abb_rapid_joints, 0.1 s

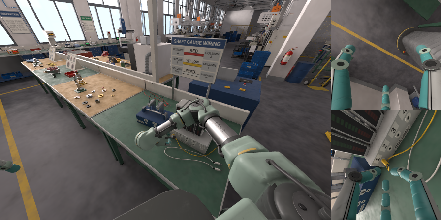R joints 82 23 -114 104 102 -140 21, 522 -239 95, 38 -66 -65, -32 56 -76, 27, tips 0 -21 147, 18 11 146, -19 11 147. L joints 125 65 -103 112 -115 127 -87, 399 356 358, 0 0 -100, 0 -100 0, 142, tips 0 82 147, 71 -41 147, -71 -41 147. Torso joints 456. Base. Head -24 37. Camera 106 -34 656, 73 -33 -60, -41 -91 0
T_ROB_R: MoveAbsJ [81.7,22.9,-113.7,104.3,101.8,-139.6,21.3], vmax, fine, tool0;
T_ROB_R: g_MoveTo 27.1;
T_ROB_R: Set_thumb [0.0,-21.5,147.0];
T_ROB_R: Set_index [18.3,10.8,146.3];
T_ROB_R: Set_middle [-19.0,11.0,146.8];
T_ROB_L: MoveAbsJ [125.2,65.0,-103.3,112.4,-114.5,127.2,-87.4], vmax, fine, tool0;
T_ROB_L: g_MoveTo 142.1;
T_ROB_L: Set_thumb [0.0,82.0,146.6];
T_ROB_L: Set_index [71.1,-41.0,146.5];
T_ROB_L: Set_middle [-71.1,-41.0,146.5];
Set_torso [455.6];
Set_base [0.0,0.0,0.0];
Set_head [-24.3,36.6];

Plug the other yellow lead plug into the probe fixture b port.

T_ROB_R: MoveAbsJ [83.3,26.8,-116.0,110.5,102.1,-140.1,24.2], vmax, fine, tool0;
T_ROB_R: g_MoveTo 26.8;
T_ROB_R: Set_index [18.4,11.0,146.3];
T_ROB_R: Set_middle [-19.5,11.1,147.0];
T_ROB_L: MoveAbsJ [125.3,65.0,-103.3,112.5,-114.5,127.2,-87.3], vmax, fine, tool0;
Set_base [0.2,-0.2,0.0];
